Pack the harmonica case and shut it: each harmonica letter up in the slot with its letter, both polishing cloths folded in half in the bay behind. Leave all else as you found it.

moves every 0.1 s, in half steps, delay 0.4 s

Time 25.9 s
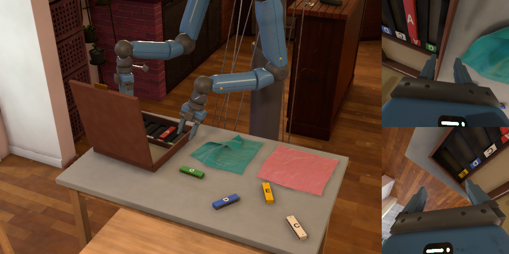C531 R423737710495600498541500409094e488692760 L490754658467594492586527458044e583696691

L567504415501470482500
L567502415498472482500
L569502413498472482500
L569502413497476486500
L569502416497480489500
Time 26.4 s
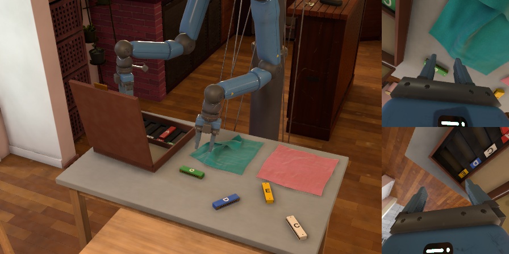C531 R423737710495600498541500409094e488692760 L508755634484598488598515485044e576697697

L569500416496482490500
L566500413493484490500
L566500413491486492500
L566500413491490494500
L567500412490492496500
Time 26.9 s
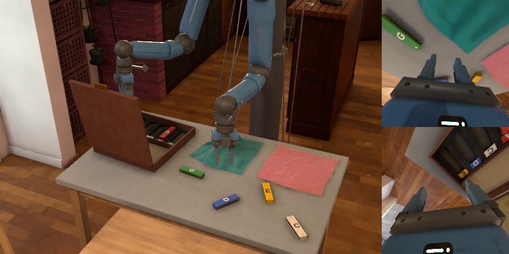C531 R423737710495600498541500409094e488692760 L527756611499599484600503507044e566699692

L566500413490494496500
L566500413490494496500
L565500412489494497500
L565500412490494499500
L566500413490494499500
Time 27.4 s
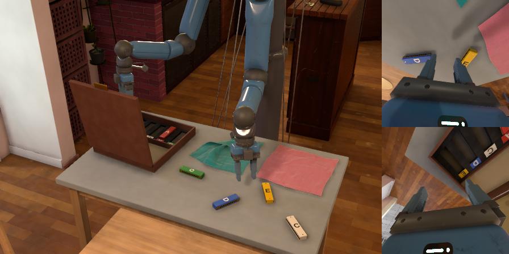C531 R423737710495600498541500409094e488692760 L546756587505597477598499518044e560699680

L566500413489494497500
L563498413490494496500
L562498415491494497500
L558498422490496499500
L545498440493496499500
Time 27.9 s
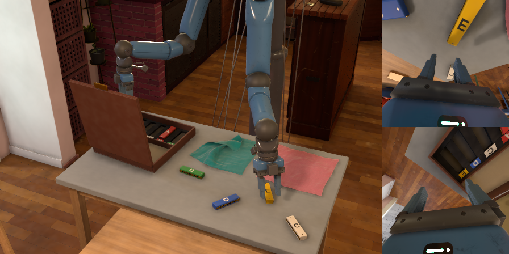C531 R423737710495600498541500409094e488692760 L564757563508595468597500523044e560697663

L529498462496496499500
L513498482
L501498496499500499500
L499498501
hold
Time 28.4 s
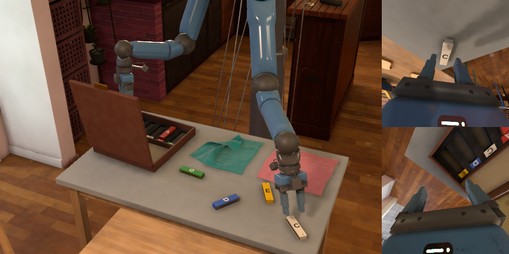C531 R423737710495600498541500409094e488692760 L579757543511592462596500528044e564691645

hold
hold
L500512494
L500524489500502500500
L501532487
L501534487
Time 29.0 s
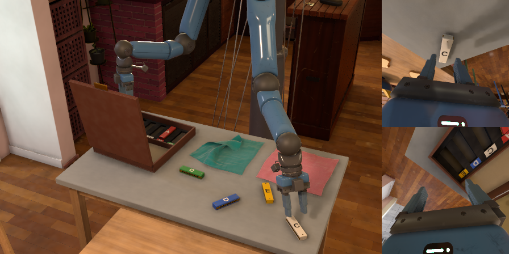C531 R423737710495600498541500409094e488692760 L580757542511591461596500528044e565690643

L501532490
L501524493500500500460
L500512497500500500460
L500502500500502500460
hold
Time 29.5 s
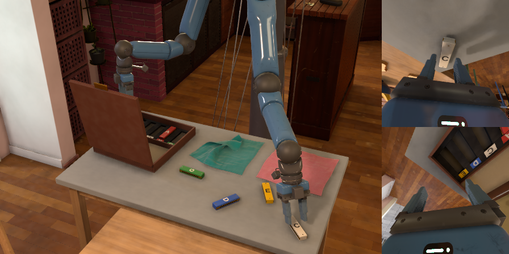C531 R423737710495600498541500409094e488692760 L580764539511591461596500527044e565688638

hold
L500498500500500500467
hold
hold
L500500500499498501500
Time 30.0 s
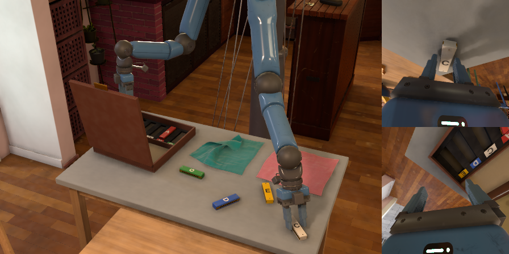C531 R423737710495600498541500409094e488692760 L580767538511592461596500526033e566686636

hold
L500500503500500500500
hold
L500500500
L500496500
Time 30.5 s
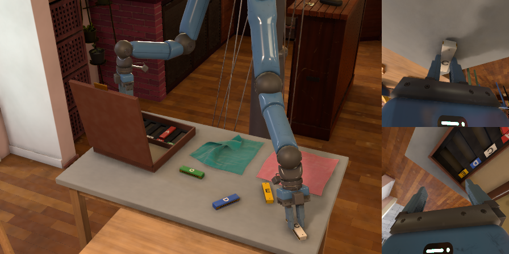C531 R423737710495600498541500409094e488692760 L580767538511591461596500527025e566686636

L500482503
L496466510501500499500
L480456531506496494500
L464456557511490489500
L450478574517486483500
L441504585520484480500
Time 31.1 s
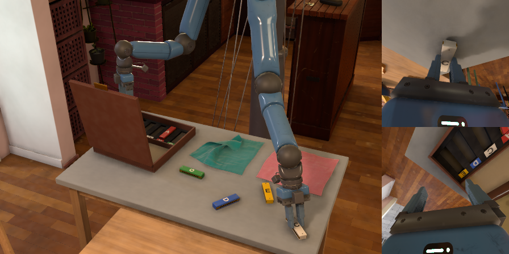C531 R423737710495600498541500409094e488692760 L580766539511591461596500527025e566687637

L438514588518488482500
L437512587514494486500
L435506585507502490500
L435500585501510493500
L435492585494518497500
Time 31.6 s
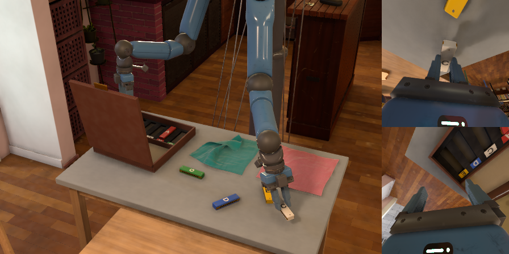C531 R423737710495600498541500409094e488692760 L569759555525593474592485535025e559693649

L434488581490526501500
L434488578489530503500
L433486577486532506500
L431488578489530509500
L431488578492528509500
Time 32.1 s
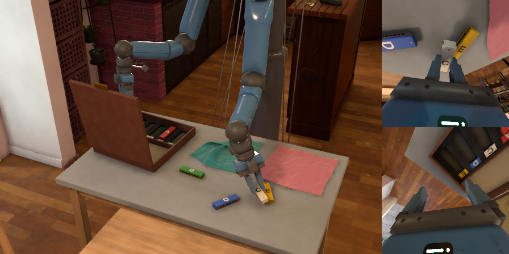C531 R423737710495600498541500409094e488692760 L551759579532591476592475530025e556698669

L428490581494526509500
L427492582496522510500
L427494582499520510500
L427496582500518508500
L427496582501516510500
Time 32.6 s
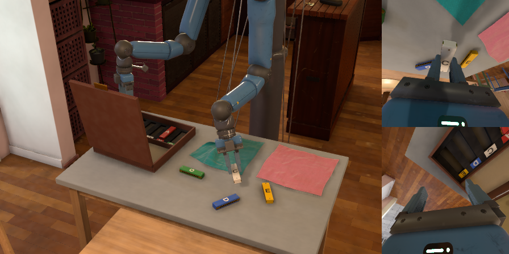C531 R423737710495600498541500409094e488692760 L533755601519589458598482505025e566699692

L427496582504516510500
L427496582504516510500
L427496585503516508500
L427496585503516508500
L426496584504516510500
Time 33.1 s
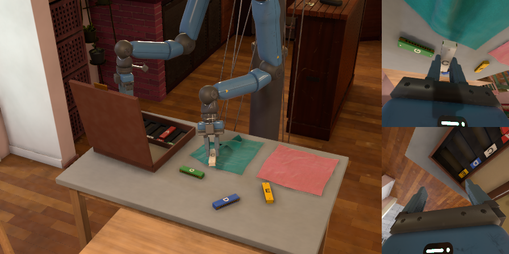C531 R423737710495600498541500409094e488692760 L513753624503589454599490487025e578697694

L424496585504514510500
L424496585503514508500
L424496585503516508500
L426496587506516508500
L426494587506516508500
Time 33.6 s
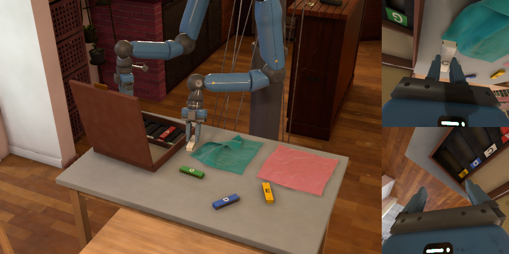C531 R423737710495600498541500409094e488692760 L494752648489590457596498472025e579698686

L426494587504516510500
L426496587503516508500
L430502582503514508500
L444520565504510507500
L463538543503508506500
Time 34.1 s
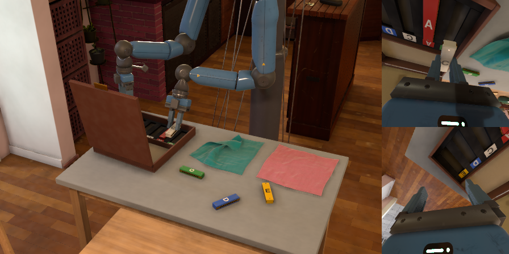C531 R423737710495600498541500409094e488692760 L474751671477589462591506459025e566699682

L482542521
L496538507
L499522501
hold
hold
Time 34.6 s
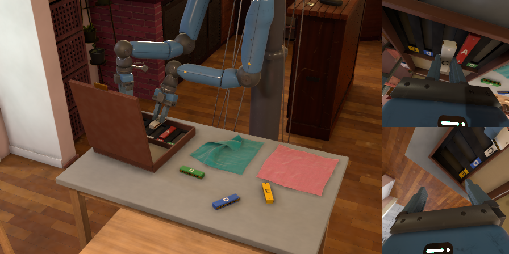C531 R423737710495600498541500409094e488692760 L458755691467588467585513450025e553699685

hold
hold
L500502503501502499500
L501506504
L500510503
L501510501
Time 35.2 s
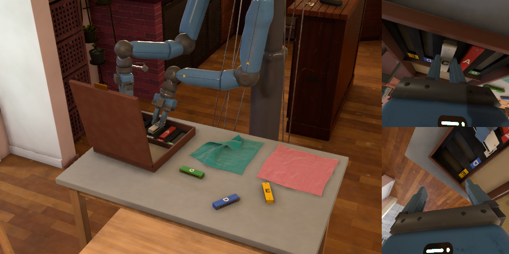C531 R423737710495600498541500409094e488692760 L457760692466588467585514449025e552699686

L507504501
L510502504500500497500
L506504503497500483500
L500510503497500472500
L499512504498500479500
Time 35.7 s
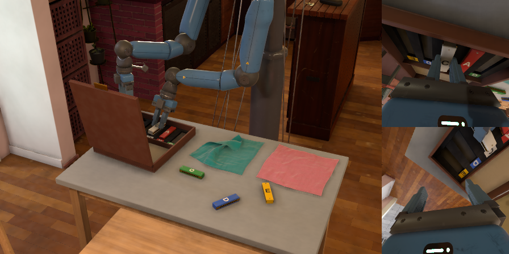C531 R423737710495600498541500409094e488692760 L457762692466589468585513448025e552699686

L499510504
L501506501
hold
hold
hold
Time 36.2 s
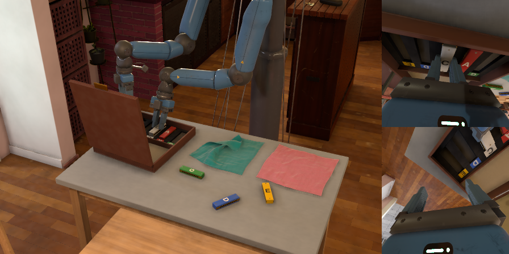C531 R423737710495600498541500409094e488692760 L457764692479592466586501449025e545698688

hold
R496498510 L500500503500500497510
R489498523 L501500501499500499507
R480498543499500501500
R472498557
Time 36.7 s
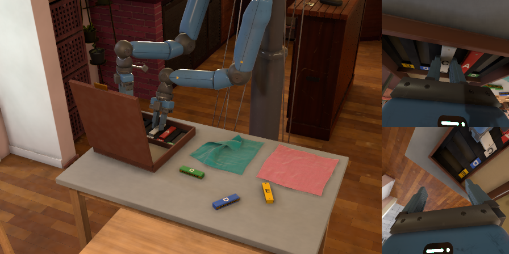C531 R423737710495600498541500409094e488692760 L457765692479592466586501449025e545698688

R468500564500500503500
R469498562500500503500 L499496501
R476498547500500503500 L500482500
R486498528 L501464499500500500512
R494500511 L507440487501502499500
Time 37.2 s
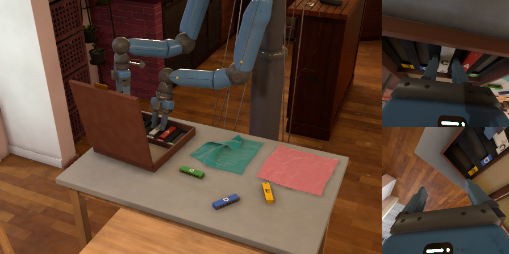C531 R418737720495600497541500409094e488693763 L457765692479591465586500448032e544698688

R500500503 L515426473503504497500
L532450445504506496500
L548484418506508494500
L555502408506510494500
L555506408506510494500
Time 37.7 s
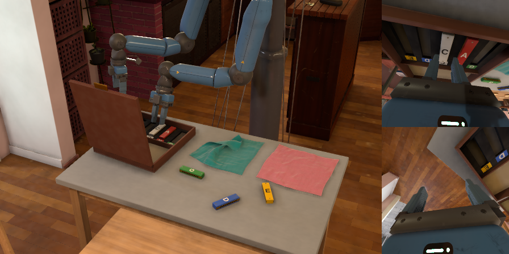C531 R413737730493600497542500409094e488694767 L458754691480592466585500447032e546698687

L555508408504510493500
L553506409504512493500
L553506409507512493500
L555506408507510493500
L555506408504510493500
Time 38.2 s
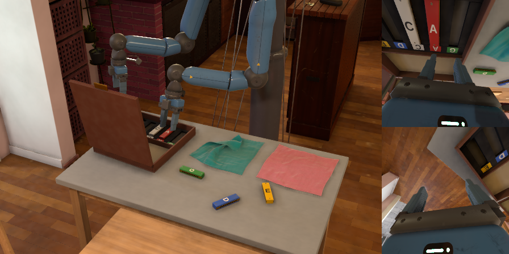C531 R414737729493600497542500409094e488694767 L471751668482595474580499440044e561699683

L553506409504510493500
L553506409504510493500
L555508408506512491500
L553508406506512491500
L553506406504510493500
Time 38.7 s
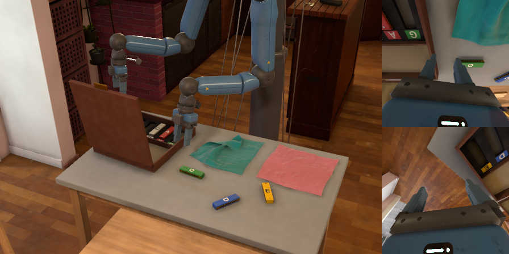C531 R413737730493600497541500409094e488694767 L486753642485597482573498431044e568699686

L553506406506510491500
L555506408506510491500
L553504406506510491500
L553504406506512491500
L553506406506512491500
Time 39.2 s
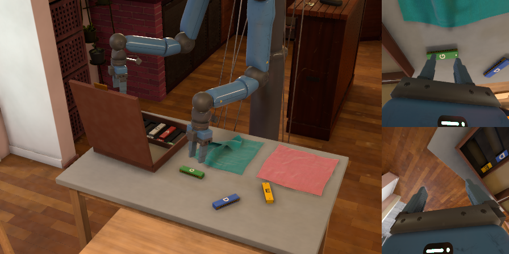C531 R413737730493600497541500409094e488694767 L501755616490599489565498424044e561699684

L555506408506510491500
L552504411506510494500
L546502419506510494500
L536502438503506494500
L525500457501504496500
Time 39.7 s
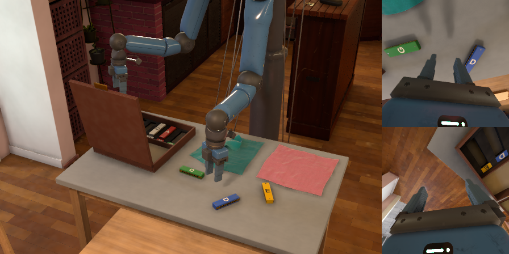C531 R413737730493600497541500409094e488694767 L516757590496600496556499417044e553698668

L511500480
L503498494
hold
hold
hold
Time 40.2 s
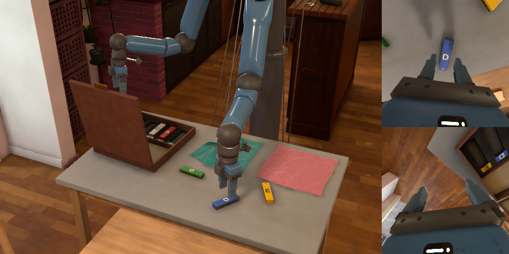C531 R414737729493600497541500409094e488694767 L526757573500600500550500413044e550692650

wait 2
L497512500
L494524500
L494534500
L496538499
L497534500
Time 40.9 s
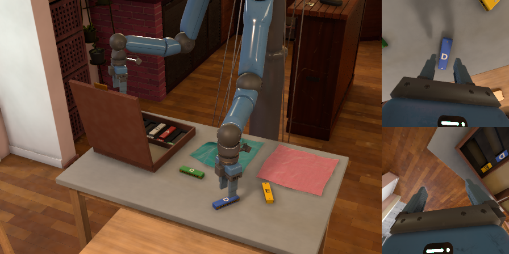C531 R413737730493600497541500409094e488694767 L526757573500600500550500413044e550692649

L497524500500502500460
L500512500500502500460
L500502500500500500460
hold
hold
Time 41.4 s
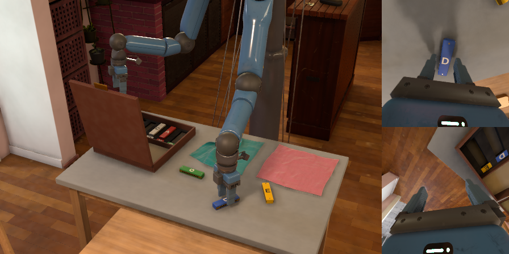C531 R413737730493600497541500409094e488694767 L525766573500600500550500413044e549691647

hold
hold
hold
L500500500500500500470
hold
hold
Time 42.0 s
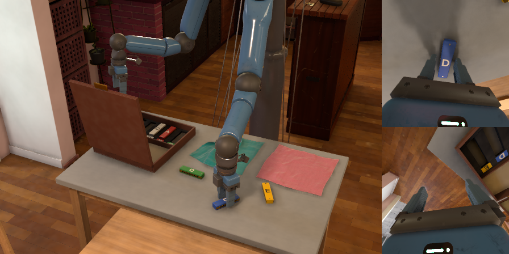C531 R413737730493600497541500409094e488694767 L525768573500600500550500413044e549691647

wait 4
L501484501
L499468504499498499500
L489462517491492492500
L478466537486486486500
L471490553482482482500
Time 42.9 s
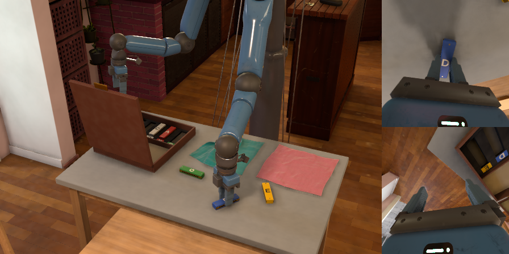C531 R413737730493600497541500409094e488694767 L525768573500600500550500413025e549691647

L465514561482480482500
L457514572486480486500
L450502582491482494500
L447490588496484504500
L448482589500486508500
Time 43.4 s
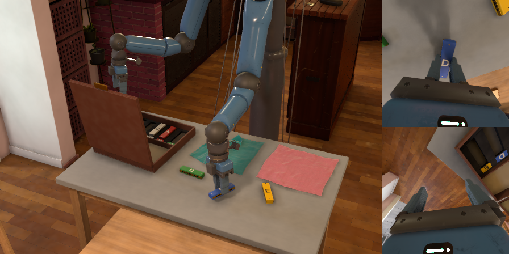C531 R414737730493600497541500409094e488694767 L521761580510599491557487419025e548695657

L447476591503488511500
L445472589504490516500
L444474588506492514500
L443480589507492513500
L441484591507494513500
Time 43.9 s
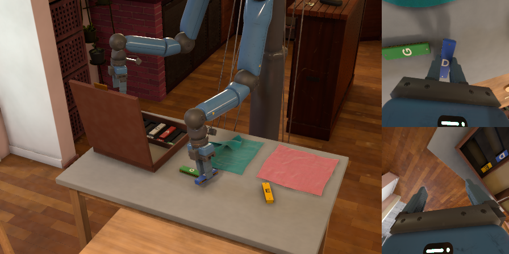C531 R413737729493600497541500409094e488694767 L507761603516598485569478431025e551698671

L440486589506494511500
L441488591506494511500
L441490591507494510500
L440494589507494507500
L440496589507496507500
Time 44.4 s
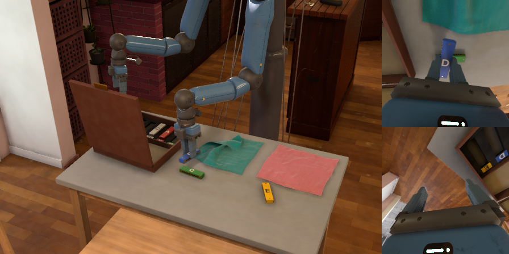C531 R413737730493600497541500409094e488694767 L491754628505599490577490437025e555699679

L440496589506496508500
L437496589506496508500
L438496591507496507500
L438496591507494507500
L438496591507494507500
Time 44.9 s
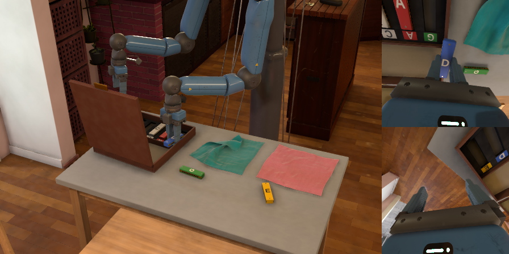C531 R413737730493600497541500409094e488694767 L475752653498600494581498441025e553699680

L437496589506496508500
L438498588506496508500
L443502584507496507500
L455520565506498506500
L471540541503498503500
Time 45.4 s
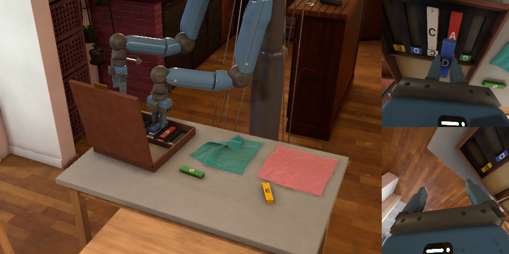C531 R413737730493600497541500409094e488694767 L459751678492600498584506445025e543698682

L486544520
L494534506501500501500
L500520500
hold
hold
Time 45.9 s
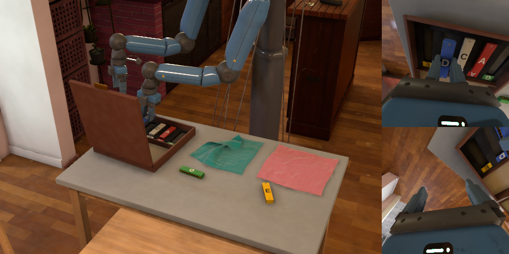C531 R413737730493600497541500409094e488694767 L446756698487599502585512449025e533695687

hold
hold
L501502499
L501506499501498501500
L501508499
L503508500
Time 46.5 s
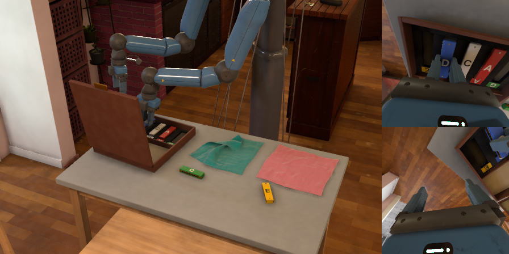C531 R413737730493600497541500409094e488694767 L445761699486599502585513449025e532695687

L506506503
L509502503500500497500
L504504501497500483500
L500510503494500472500
L499512501497500480500
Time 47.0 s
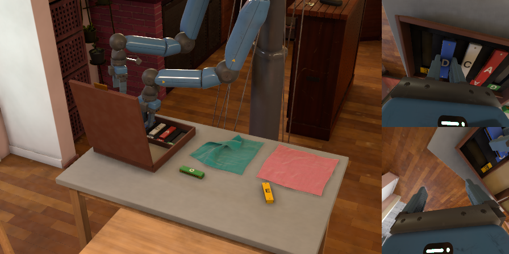C531 R413737730493600497541500409094e488694767 L445763699486599503585514450025e532695687

L499512501501500493500
hold
hold
hold
hold
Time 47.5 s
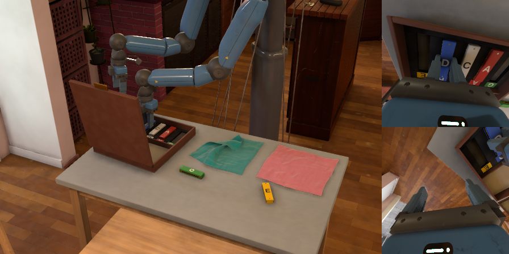C531 R413737729493600497541500409094e488694767 L445765699499600500586500449025e524692688

hold
hold
hold
L500500500500500500510
L500500500500500500507
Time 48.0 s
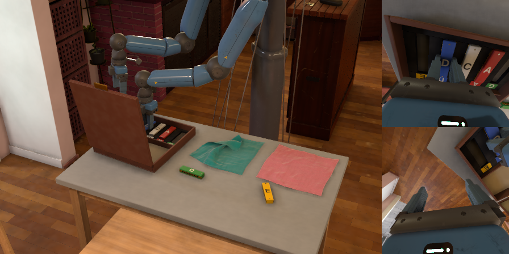C531 R414737730493600497541500409094e488694767 L446766699500600501586500449025e523691688

hold
hold
hold
L500496500
L501482501
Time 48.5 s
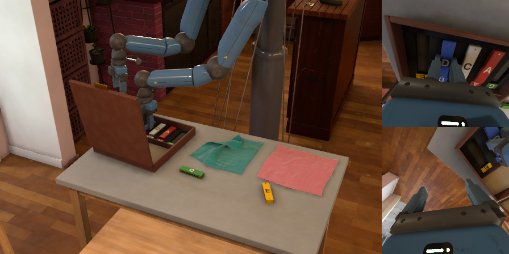C531 R414737730493600497541500409094e488694767 L445766699500600501586500449025e523691688

L504464499500500500512
L510438490500498500500
L520422480500496500500
L545446457500494500500
L569482436499492499500
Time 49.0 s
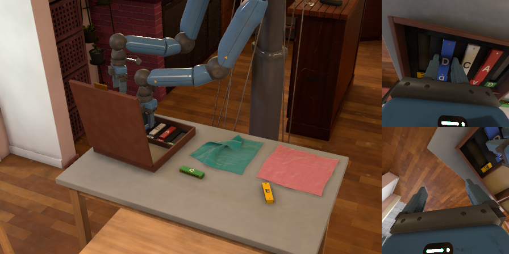C531 R413737730493600497541500409094e488694767 L446763699500600501586500449032e523691688

L579500426499490499500
L580504425500488500500
L580506425500488500500
L579506426499490499500
L579506426499490499500
